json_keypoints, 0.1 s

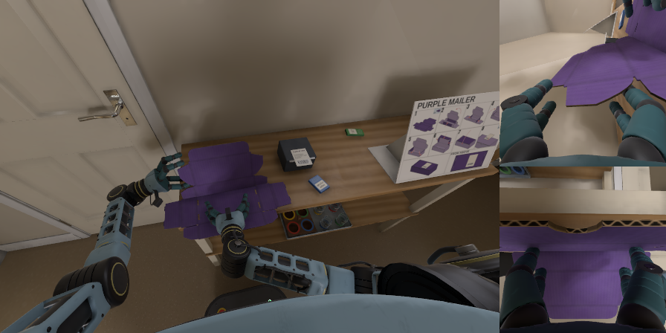R 420 2 827, 87 2 -49, -2 100 0, 112, tips 18 -68 130, 19 72 129, -19 66 131, -19 -66 131. L 538 119 912, 22 -96 19, 0 -19 -98, 88, tips 19 55 130, 19 -50 131, -19 -50 131, -19 50 131. Base. Head -12 53. Camera 122 -14 1424, 59 -12 -80, -20 -98 0
{"right": {"points": [315.3, 0.4, 886.1, 421.2, -63.6, 827.6, 418.5, 68.1, 827.0], "thumb": [18.3, -68.4, 130.1], "index": [18.6, 72.3, 128.6], "middle": [-18.6, 65.9, 131.4], "ring": [-18.6, -65.8, 131.5]}, "left": {"points": [511.5, 233.7, 889.7, 538.0, 108.4, 859.1, 537.5, 129.1, 965.4], "thumb": [18.9, 54.6, 130.2], "index": [18.6, -49.9, 130.9], "middle": [-18.6, -49.8, 130.9], "ring": [-18.6, 49.9, 130.9]}, "base": [0.0, 0.0, 0.000], "head": [-0.201, 0.921]}

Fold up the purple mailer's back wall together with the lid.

{"right": {"points": [326.2, -6.0, 900.9, 425.9, -70.9, 833.1, 424.3, 60.8, 832.6], "thumb": [27.3, -65.4, 130.2], "index": [18.6, 63.3, 131.6], "middle": [-18.6, 66.2, 131.3], "ring": [-18.6, -66.2, 131.3]}, "left": {"points": [510.6, 275.7, 894.0, 544.9, 155.7, 854.0, 545.5, 167.2, 958.8], "thumb": [18.9, 50.6, 131.2], "index": [18.6, -50.0, 130.7], "middle": [-18.6, -49.9, 130.9], "ring": [-18.6, 50.0, 130.7]}, "base": [0.0, -0.1, 0.000]}
